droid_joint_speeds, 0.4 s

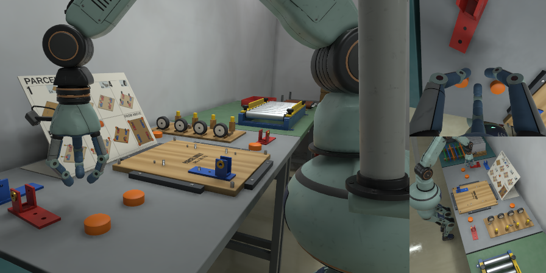R joints -32 35 98 -7 41 134, 425 277 883, 0 0 -100, -13 -99 0, 30, tips 0 -23 147, 20 12 147, -19 11 146. Torso joints 273. Base. Camera -75 664 1114, 47 -85 -24, -87 -49 2

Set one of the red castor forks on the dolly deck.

[0.00, -0.01, 0.01, 0.00, 0.00, 0.00, 0.79, 0.000, 0.000, 0.000, 0.000, 0.000, 0.000, 0.000, 0.000, 0.000, 0.000, 0.016, 0.078, 0.144]
